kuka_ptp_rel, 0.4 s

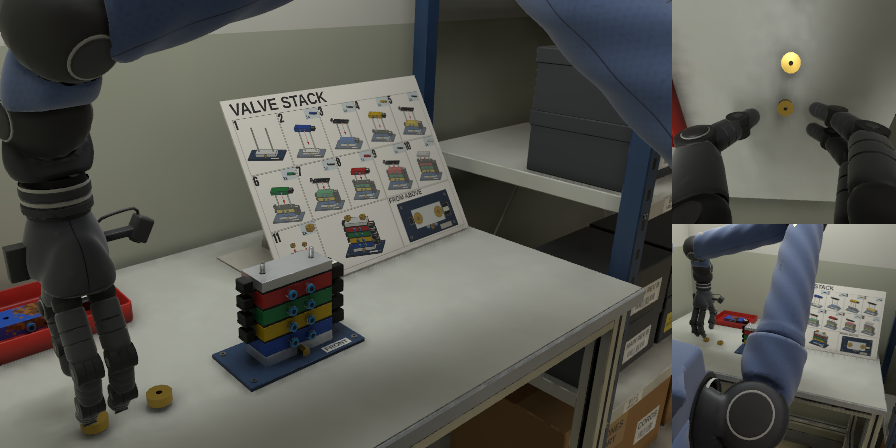R joints 132 10 -115 103 -63 36 13, 684 93 61, 1 0 -100, -98 17 -1, 64, tips 0 -44 176, 15 42 178, -15 42 178. Torso joints 412. Base. Camera 152 330 427, 61 -71 -36, -76 -65 0

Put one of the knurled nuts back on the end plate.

PTP_REL {A1 -2.05, A2 0.01, A3 -0.31, A4 0.91, A5 0.71, A6 -2.53, A7 0.86}
GRIP(37.8)
SET_thumb({thumb_x 0.0, thumb_y 10.9, thumb_z -0.4})
SET_index({index_x 0.0, index_y -8.7, index_z 0.0})
SET_middle({middle_x 0.0, middle_y -8.7, middle_z 0.0})
